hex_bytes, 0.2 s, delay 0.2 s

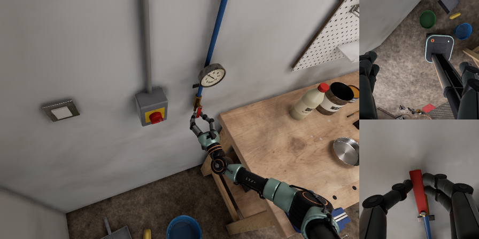R 151 831 500, -37 1 93, -93 -11 -36, 15, tips 0 -18 146, 12 13 146, -12 15 146. L -120 562 -522, 0 100 0, 40 0 92, 126, tips 0 75 145, 12 -74 147, -12 -74 147. Camera 1865, 7 86 50, 100 -9 0

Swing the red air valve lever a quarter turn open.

7F881B6A8800800800D308007D27FB80082D7FF80082E8018087F9803800800800000800800800800800800800800800
